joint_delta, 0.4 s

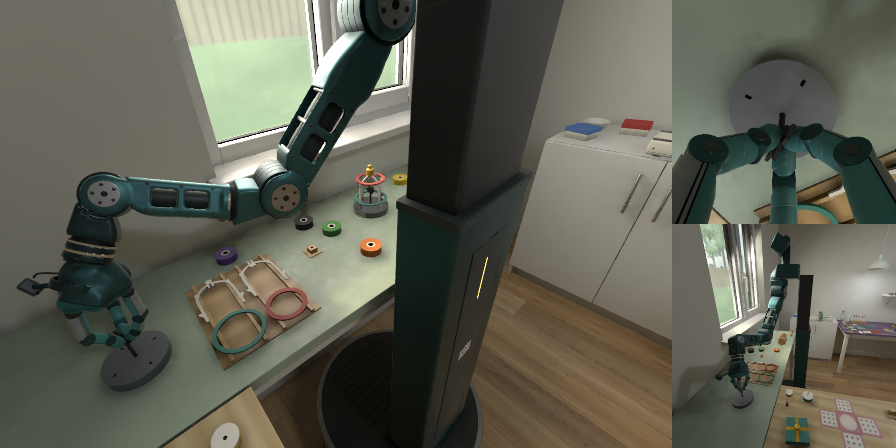R joints -74 33 78 27 -77 140, 182 528 72, -1 5 -100, 43 -90 -5, 0, tips 0 -10 153, 6 3 151, -6 3 151. Torso joints 675. Base. Camera -331 447 481, 67 -52 -53, -65 -75 -8

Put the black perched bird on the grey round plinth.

R500500499500501500500t500499500i500500501m500500501 B500500500
